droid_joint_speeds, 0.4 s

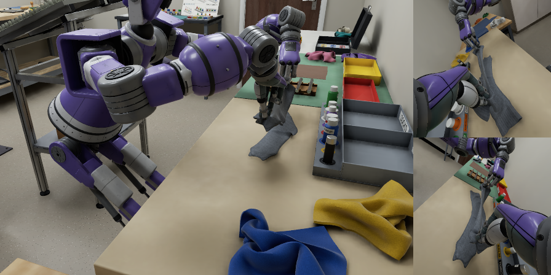R joints 126 49 -77 96 111 -72 -30, 536 -122 115, 0 1 -100, 25 97 0, 0, tips 11 42 125, 21 41 122, 9 56 126, -10 43 56. L joints 105 44 -43 90 97 -93 -35, 544 165 114, 0 0 -100, -20 98 0, 0, tips 14 -40 125, 25 -50 125, 8 -54 126, -10 -43 56. Torso joints 298. Base. Camera 665 -950 455, -30 84 -45, 94 33 0

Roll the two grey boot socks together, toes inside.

[0.05, -0.21, -0.08, -0.44, 0.06, -0.04, -0.24, 1.00, 0.000, 0.000, 0.000, 0.000, 0.000, 0.000, 0.000, 0.000, 0.000, 0.000, 0.000, 0.000, 0.15, -0.19, -0.11, -0.45, -0.07, 0.00, -0.24, 1.00, 0.000, 0.000, 0.000, 0.000, 0.000, 0.000, 0.000, 0.000, 0.000, 0.000, 0.000, 0.000, -0.003, 0.000, 0.000, 0.000]
